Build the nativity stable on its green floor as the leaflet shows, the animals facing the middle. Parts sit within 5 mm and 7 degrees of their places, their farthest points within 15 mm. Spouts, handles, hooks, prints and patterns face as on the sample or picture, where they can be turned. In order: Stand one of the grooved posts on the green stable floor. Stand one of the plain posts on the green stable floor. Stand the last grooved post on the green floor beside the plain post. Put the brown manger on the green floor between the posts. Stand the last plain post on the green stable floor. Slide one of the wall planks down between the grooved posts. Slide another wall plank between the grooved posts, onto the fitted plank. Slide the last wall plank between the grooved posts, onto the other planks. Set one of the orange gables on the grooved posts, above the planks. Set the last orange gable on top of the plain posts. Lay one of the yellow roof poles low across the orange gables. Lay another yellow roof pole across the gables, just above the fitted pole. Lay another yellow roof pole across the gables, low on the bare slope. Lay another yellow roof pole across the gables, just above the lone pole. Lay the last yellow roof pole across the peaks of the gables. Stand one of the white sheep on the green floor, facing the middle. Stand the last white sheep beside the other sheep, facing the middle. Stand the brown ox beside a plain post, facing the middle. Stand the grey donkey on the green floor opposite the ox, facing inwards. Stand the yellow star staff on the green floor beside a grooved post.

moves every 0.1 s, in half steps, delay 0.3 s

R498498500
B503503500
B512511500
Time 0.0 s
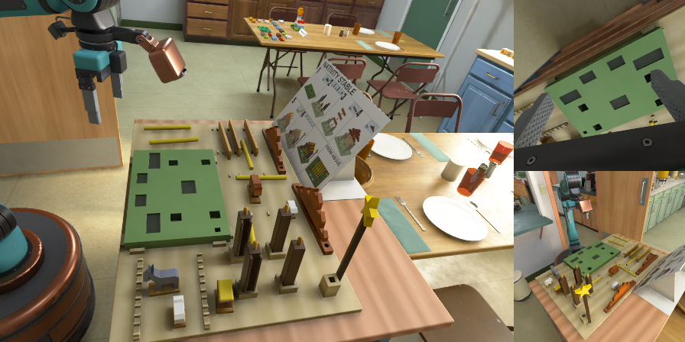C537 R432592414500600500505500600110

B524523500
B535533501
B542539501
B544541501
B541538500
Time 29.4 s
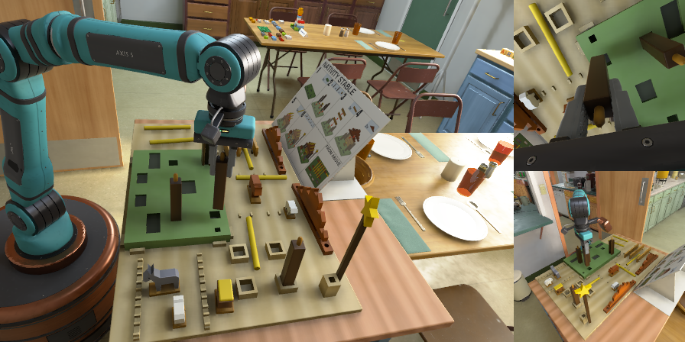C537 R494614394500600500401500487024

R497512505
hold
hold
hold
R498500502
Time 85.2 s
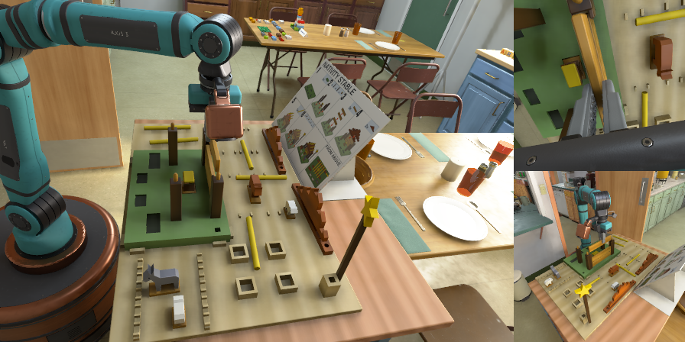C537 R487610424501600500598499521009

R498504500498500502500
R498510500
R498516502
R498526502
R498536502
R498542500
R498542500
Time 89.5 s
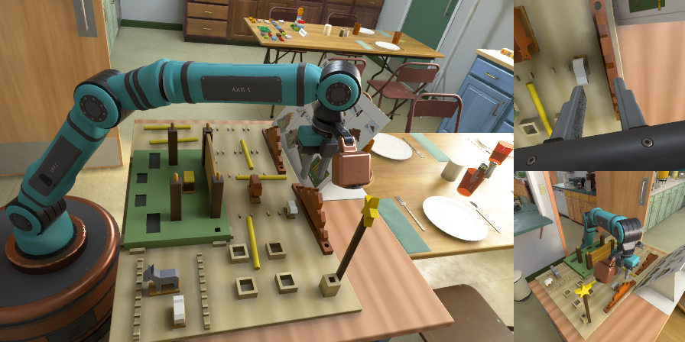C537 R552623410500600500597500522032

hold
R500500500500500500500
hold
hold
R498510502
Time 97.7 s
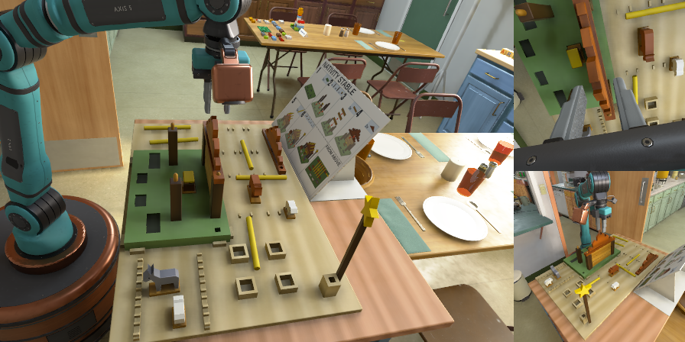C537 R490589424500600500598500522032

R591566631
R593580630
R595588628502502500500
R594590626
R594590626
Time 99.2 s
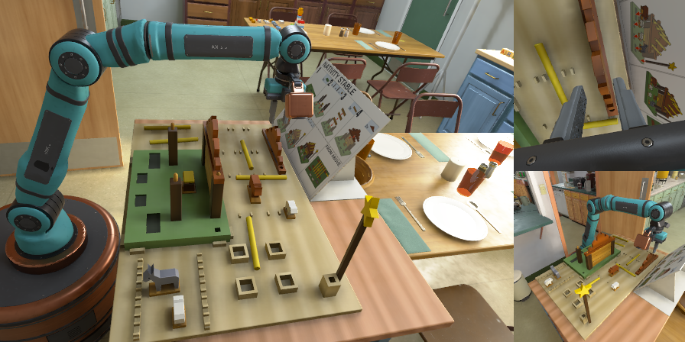C537 R533625480500600500598500519032

hold
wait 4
R497496496
hold
hold
R497510496
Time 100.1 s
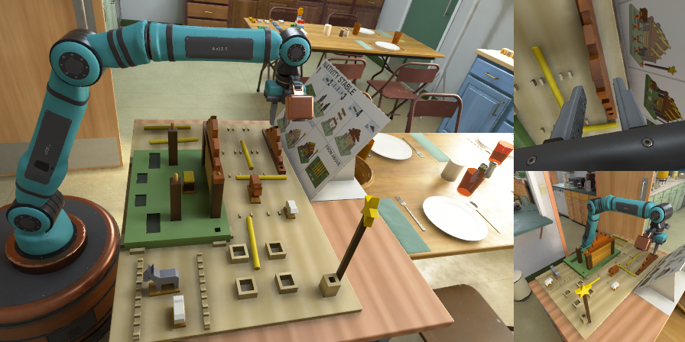C537 R533625480500600500598500519032

R497524496500502500500
R497548496
R497564496
R498564498
R498550498
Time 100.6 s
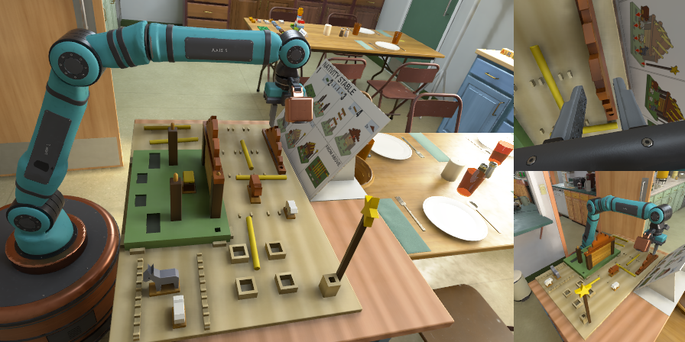C537 R533628480500600500598500519032

R498530498
hold
hold
hold
hold
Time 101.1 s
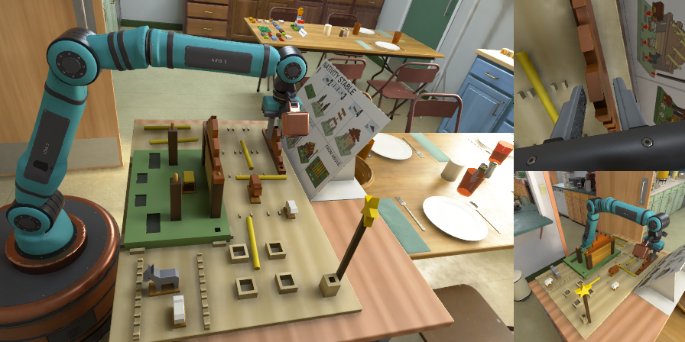C537 R533638479500600500598500518032

R498498500502500500468
hold
hold
R498496500500500500500
hold
hold
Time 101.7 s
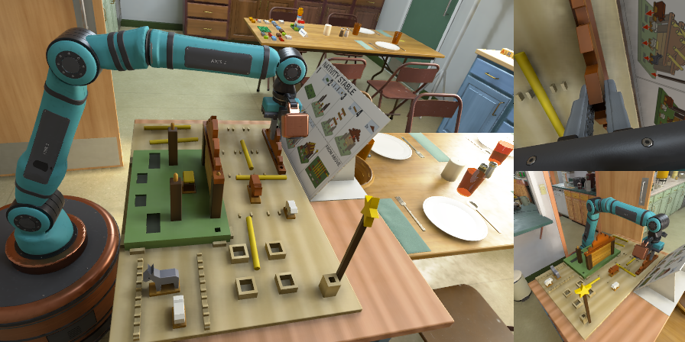C537 R533638479500600500598500519012

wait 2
R498486498
R496470499
R490440497
R479412495
R460380491
R443360486
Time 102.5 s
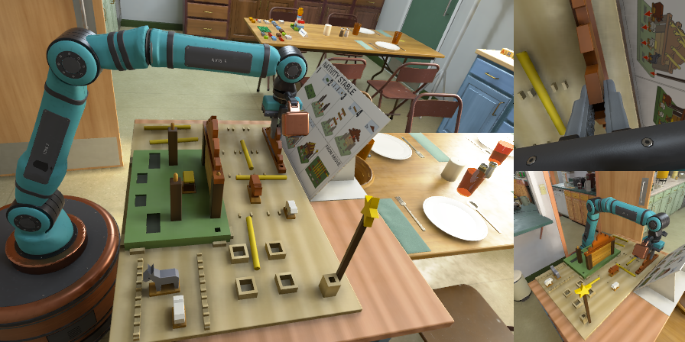C537 R533633479500600500598500518012

R424348478
R413348472
R402352465
R395358460500498500500
R388366451
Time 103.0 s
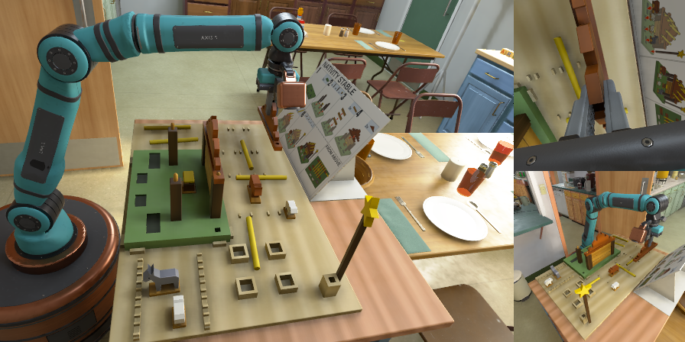C537 R523611477500600500598500518012

R383374440
R377388426
R375402414500498502500
R375422398
R377442386
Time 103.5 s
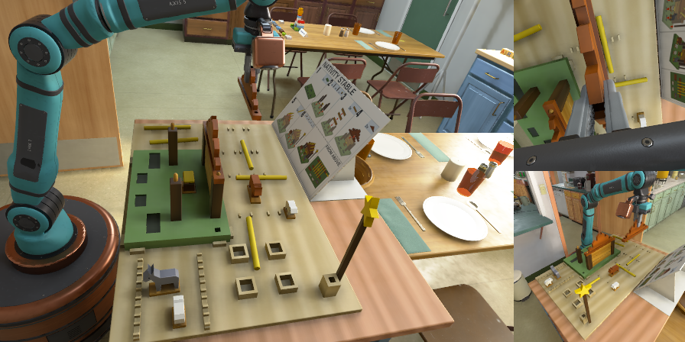C537 R503586468501600500598499519012

R383468371498498500500
R392492362
R405518354
R417540350
R433562356498498500500
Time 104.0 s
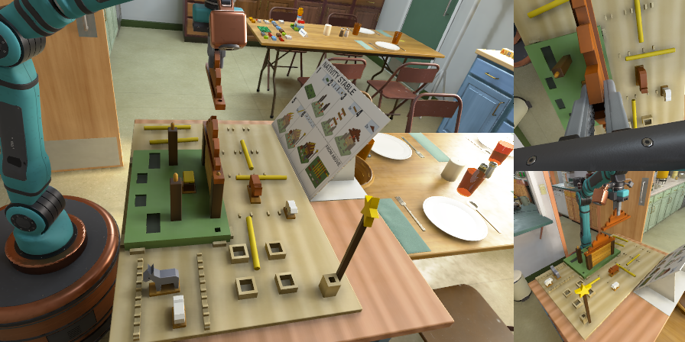C537 R480576447500600501598500520012

R445576366
R461584394
R475584425
R486570456
R493552479
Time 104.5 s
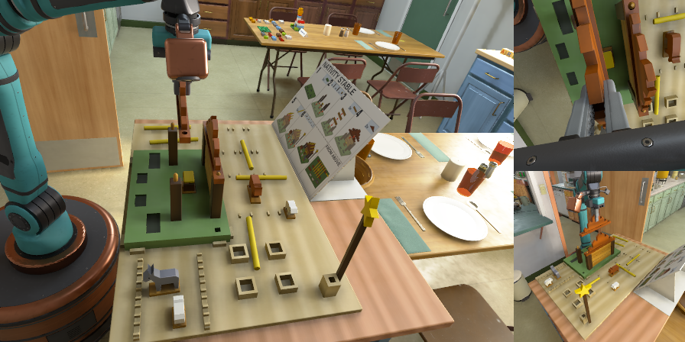C537 R467588419500600501598500522012

R497530492
R498514498
hold
hold
hold
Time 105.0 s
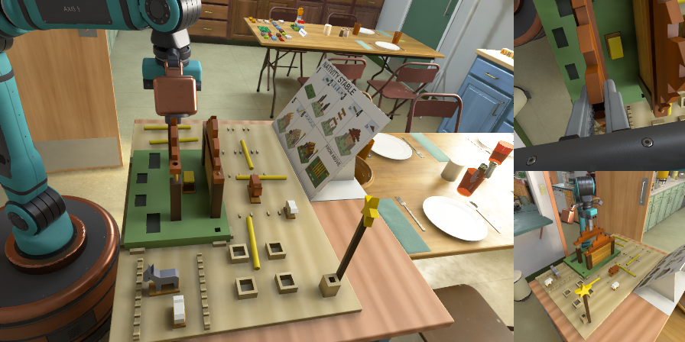C537 R466597415500600500598500522012

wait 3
R497496505
hold
hold
R498498502
hold
hold
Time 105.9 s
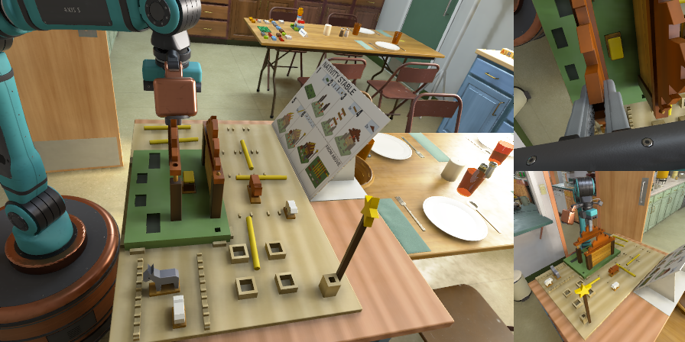C537 R466597415500600500598500522012

R498502502
R498506500
R498510500
R498516500
R498526502
R498536502
R498534502
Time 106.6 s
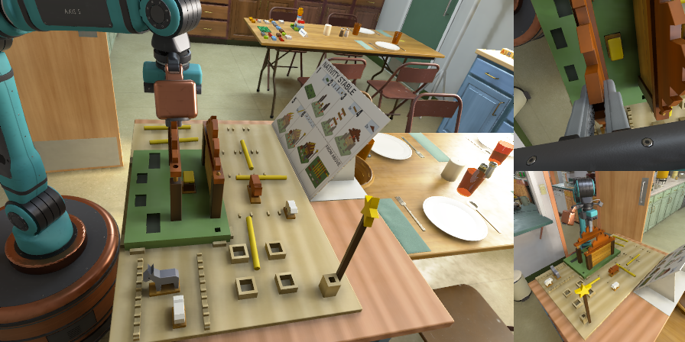C537 R466599415500600500598500522012

R498532502
R498526500
R498520500
R500518500500500500500
hold
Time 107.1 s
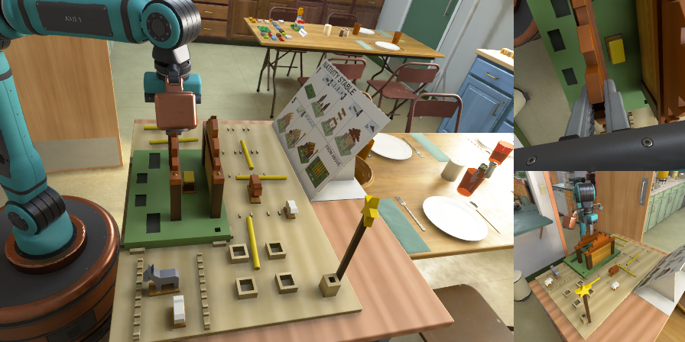C537 R466604415500600500598500521012

R500506502
R500498502
hold
R498496500
hold
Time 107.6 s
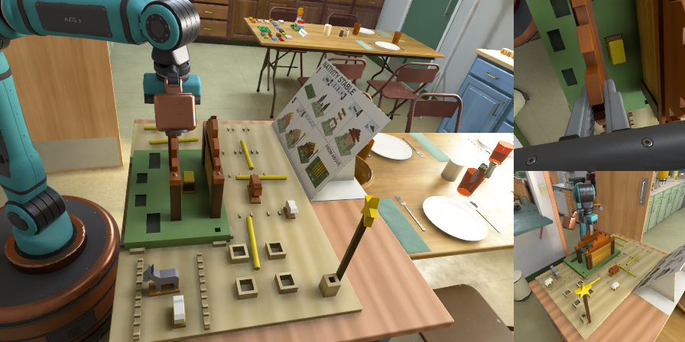C537 R466604415500600500598500521012

hold
hold
hold
R498498502500500500518
hold
hold
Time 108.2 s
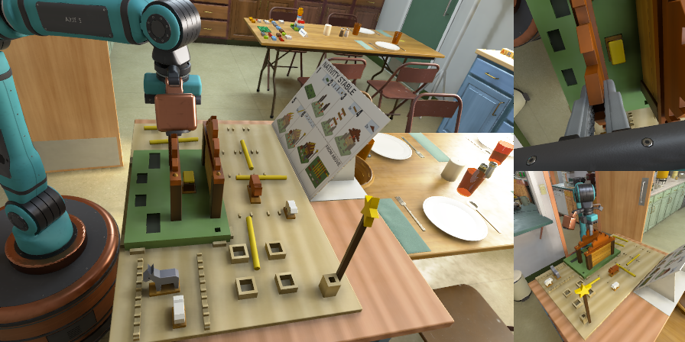C537 R466604415500600500598500522012

hold
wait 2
R498484500
R498470500
R498444500
R496424503
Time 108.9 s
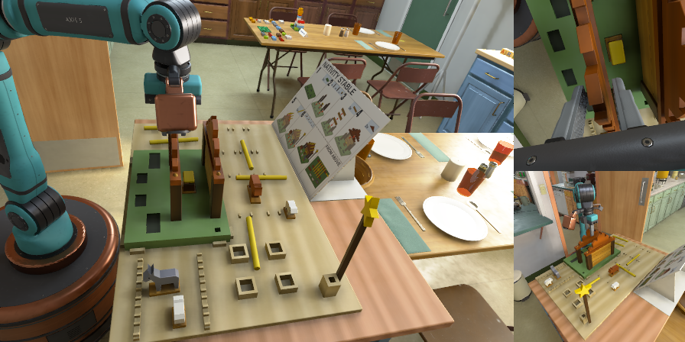C537 R466604415500600500598500522030

R497418506500496500500
R496426515500490500500
R493450535500474500500
R490476560500456500500
R482506589500436500500
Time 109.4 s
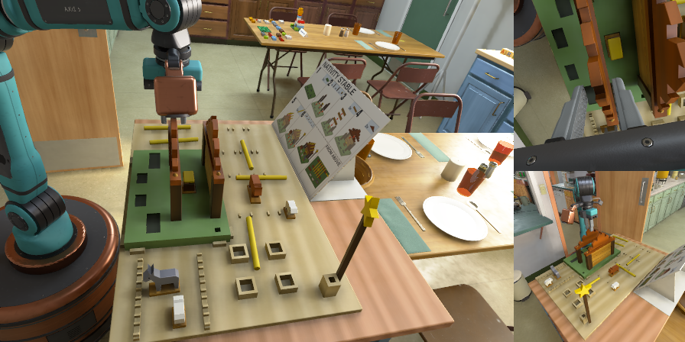C537 R466593415500600500597500522030

R477530612500422500500
R471554625500414500500
R468570632502410500500
R468584632502410500500
R465594628502410500500
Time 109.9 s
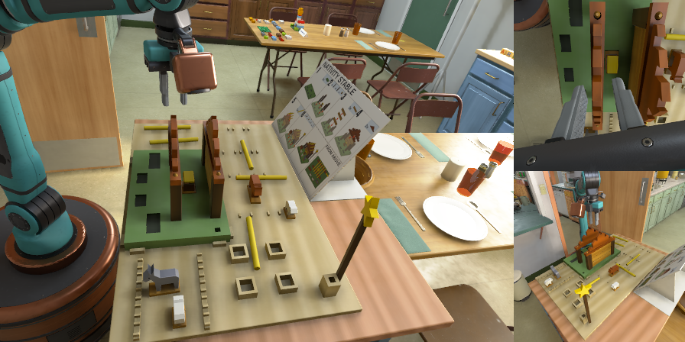C537 R464591429500600500585500553030

R467602624502412498500
R468610620502414498500
R470618615502414498500
R473624609502416500500
R477628598502418500500
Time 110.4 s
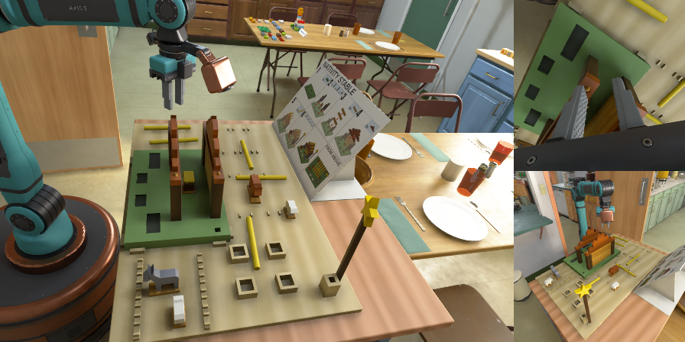C537 R459608453500600500541501591030

R482628585502424500500
R487618568502434500500
R491604552502446500500
R495580533502462500500
R497556519502476500500
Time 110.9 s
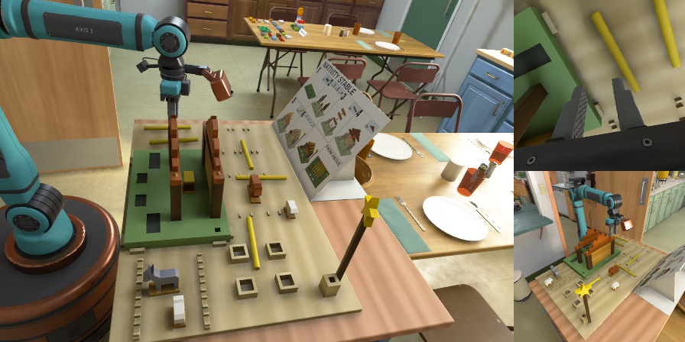C537 R455631472500600500489500599030

R497532506
hold
hold
hold
hold
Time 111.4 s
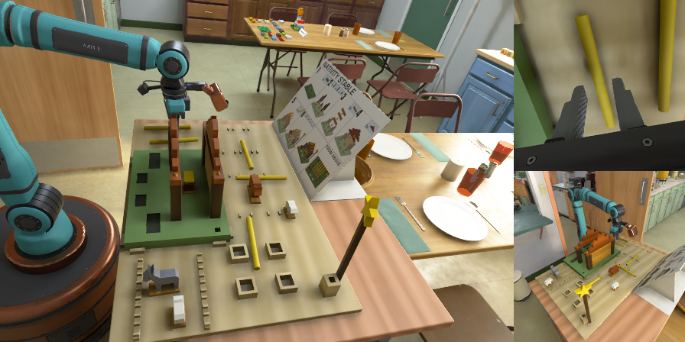C537 R454645477499600500467500594030

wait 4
R500498498
hold
hold
R500510500500500498500
R500522500
R498532498
R498532498
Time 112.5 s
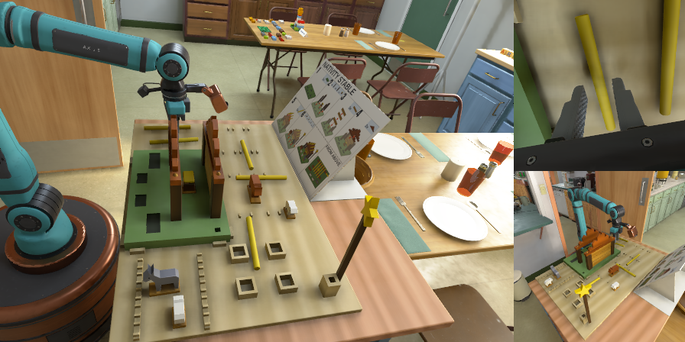C537 R454645477500600500467499594030

R498524498
hold
hold
hold
R498498500
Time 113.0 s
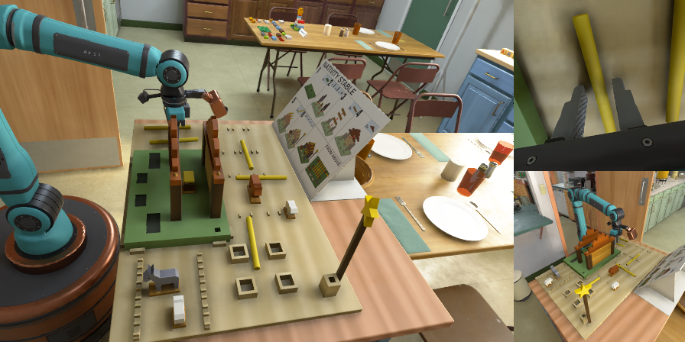C537 R454650477500600500467500594030

hold
R498498500500500500470
hold
hold
hold
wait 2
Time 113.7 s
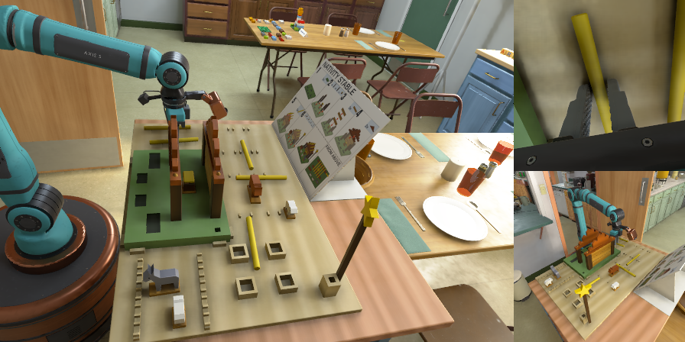C537 R454651477500600500467500594013

R498484500
R500468498
R508436485
R518408469500502500500
R535380445500504500500
R546364425500506500500
R556354409500508500500
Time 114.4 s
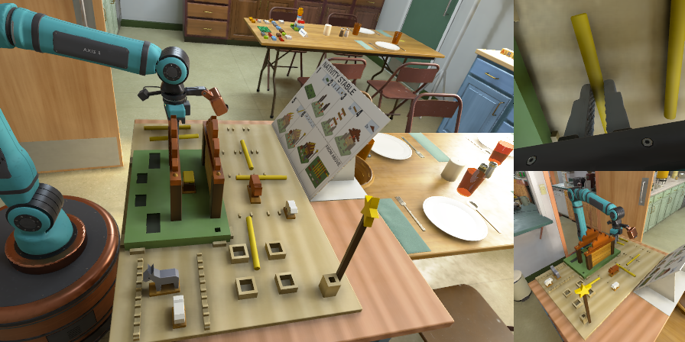C537 R456642474500600501467500595013

R559354399498508500500
R559356389498510500500
R556364383498510500500
R548382380498510500500
R538408384500510500500
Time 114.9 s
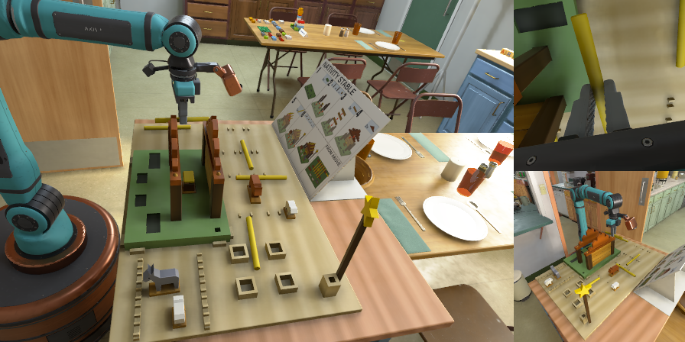C537 R465618459500600501472499596013

R526444399500508500500
R515474419500506500500
R507500449498504500500
R502514473
R499516490
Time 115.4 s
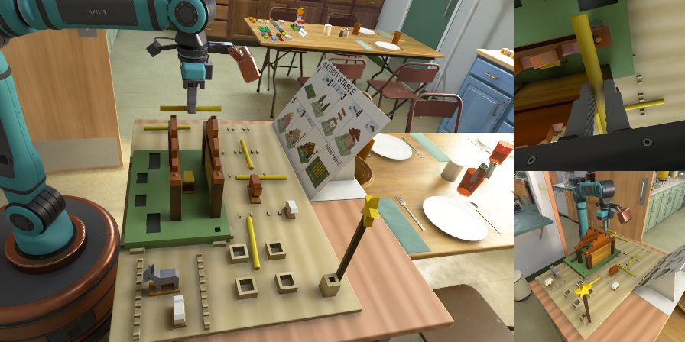C537 R473602438500600501478499598013

hold
hold
hold
hold
R500500500
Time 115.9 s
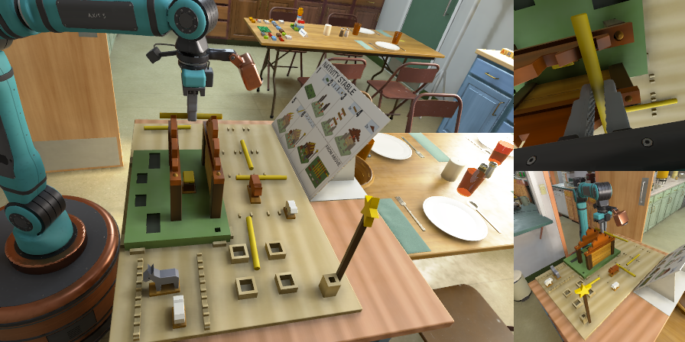C537 R473604436500600500478500598013

R500504500
R500508500
R498512502
R498516502
R498520500
R496520501
R498516500
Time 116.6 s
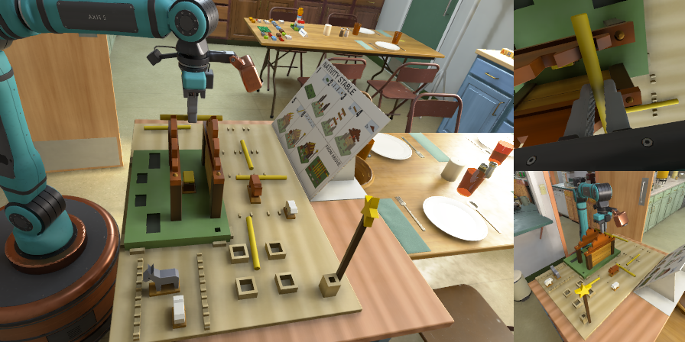C537 R473606436500600500479500598013

R498510500
hold
hold
hold
hold
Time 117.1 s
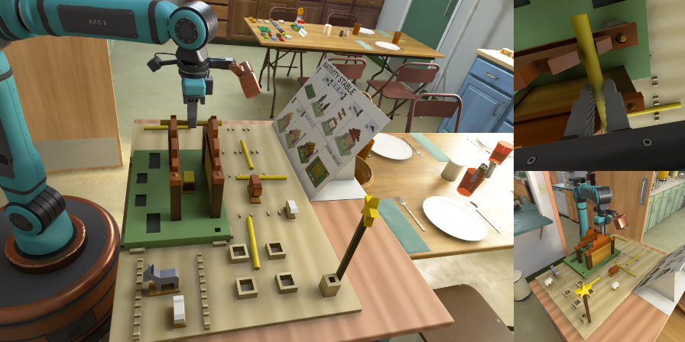C537 R473609436500600500478500598013

R498500500500500498517
hold
hold
R496498501500500500500
hold
hold
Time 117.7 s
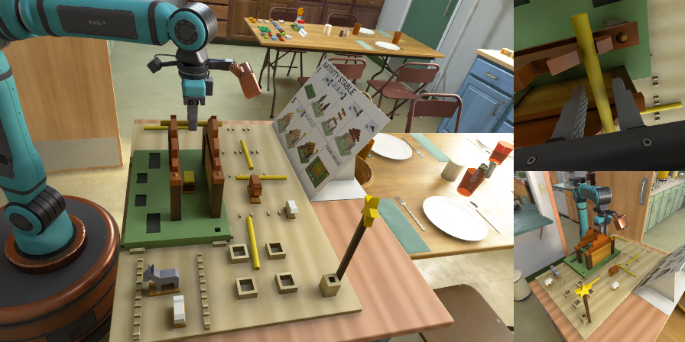C537 R473609436501600500478500598030

hold
R498484502
R498470502
R499454506500502500500
R502444514500506500500
R511450535500518500500
R522464559500534500500
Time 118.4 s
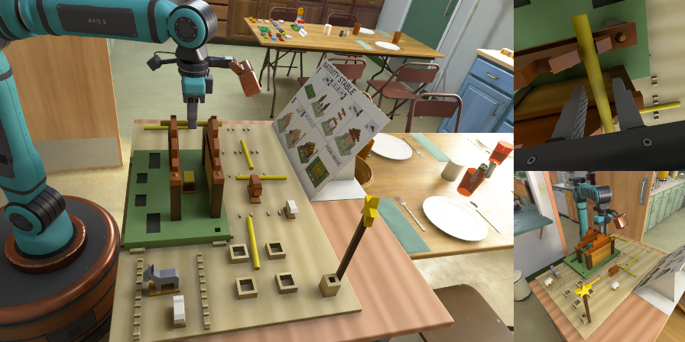C537 R473606436501600500479500598030

R542492585500554500500
R561520603500572500500
R577550604500584500500
R586572599502592500500
R591588586502594500500
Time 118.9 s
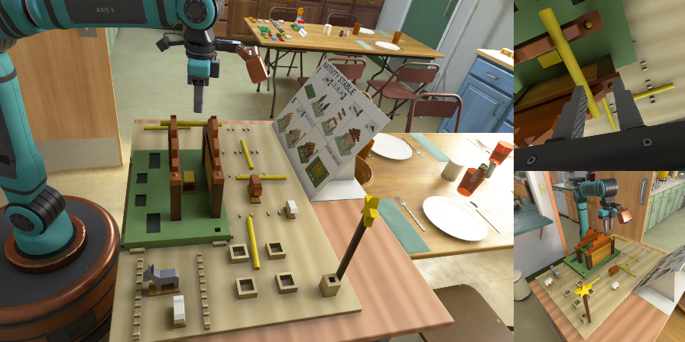C537 R480602448500600500507500600030

R593598574502596500500
R593606560500598500500
R591610548500598500500
R585614533500598500500
R578612521500594500500
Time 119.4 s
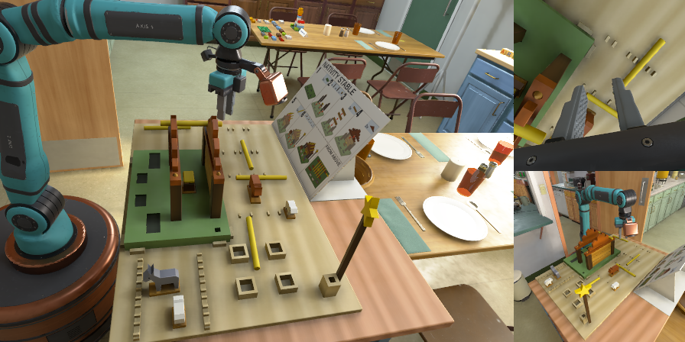C537 R498619463500600500564500577030

R562602512500584500500
R545590504500570500500
R526570500500550498500
R514552498500530498500
R504530499
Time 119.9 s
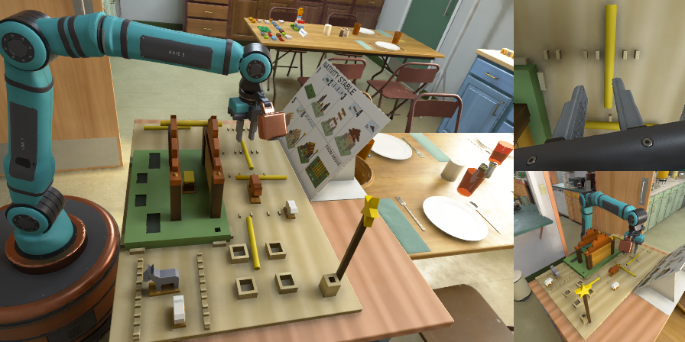C537 R510638467500600500594500534030

hold
R498504500500502500500
hold
hold
hold
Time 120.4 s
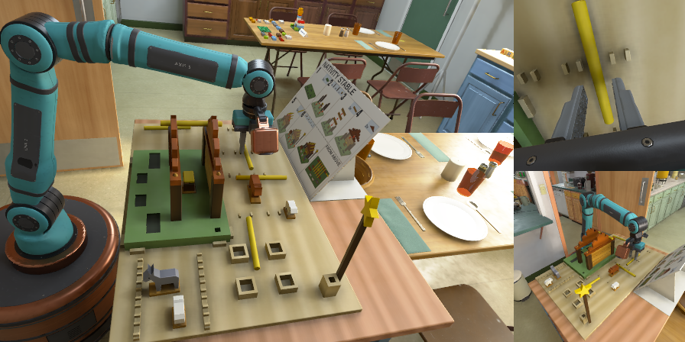C537 R512645467500600500598500522030

R498508498
R498520498
R500530500
R500532500
hold
R498512500
hold
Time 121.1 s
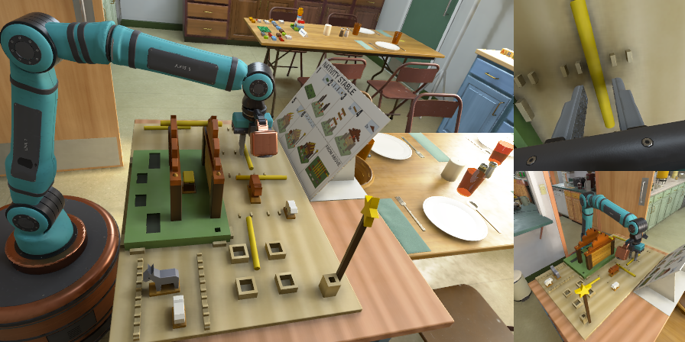C537 R512649467500600500598500522030

hold
hold
hold
R498496498500500500470
hold
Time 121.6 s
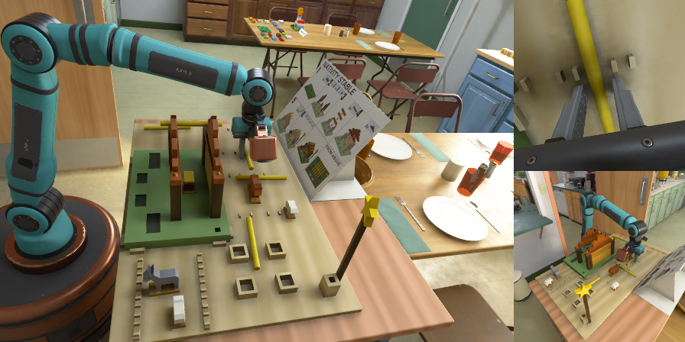C537 R512651467500600500598500522030

hold
R498498500
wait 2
R498486500
R498470498502498500500
R493438495502486500500
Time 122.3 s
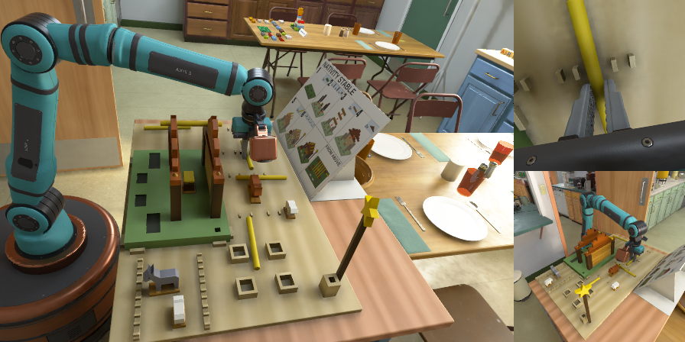C537 R512650467500600500598500522013

R486410488500472500500
R474380475500454500500
R463362463500440500500
R451352450500428500500
R441352442500422500500
